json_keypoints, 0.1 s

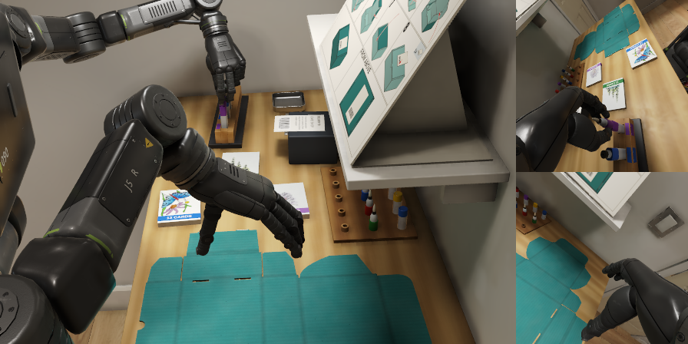R 408 -199 262, 0 0 -100, 100 0 0, 96, tips 15 -12 123, 21 106 124, 4 106 125, -13 107 122, -28 104 102. L 399 520 126, 0 0 -100, -29 96 0, 14, tips 15 -31 124, 24 -62 126, 5 -59 125, -9 -40 58, -22 -40 53. Base. Camera 384 -882 807, 5 84 -54, 99 -9 -5
{"right": {"points": [407.5, -199.3, 381.5, 349.9, -199.1, 261.3, 465.9, -199.1, 261.7], "thumb": [14.9, -12.1, 123.1], "index": [21.1, 105.7, 124.2], "middle": [3.9, 106.3, 125.3], "ring": [-12.5, 106.7, 121.6], "little": [-28.1, 104.4, 102.2]}, "left": {"points": [398.8, 520.3, 245.6, 393.9, 536.8, 125.6, 403.7, 504.0, 125.6], "thumb": [15.2, -31.2, 123.8], "index": [23.9, -61.7, 125.5], "middle": [5.5, -59.2, 124.7], "ring": [-9.2, -40.4, 57.9], "little": [-21.9, -40.2, 52.5]}, "base": [0.0, 0.0, 0.000]}

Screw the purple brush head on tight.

{"right": {"points": [406.8, -199.2, 381.6, 349.4, -198.9, 261.3, 465.4, -199.0, 261.9]}, "left": {"points": [397.3, 520.2, 246.3, 383.4, 538.1, 126.3, 411.2, 502.1, 126.3], "thumb": [15.3, -25.9, 123.8], "index": [23.8, -67.0, 125.5], "middle": [5.5, -66.6, 124.6], "ring": [-10.2, -40.4, 61.9], "little": [-21.9, -40.2, 55.5]}, "base": [-0.1, 0.0, 0.000]}
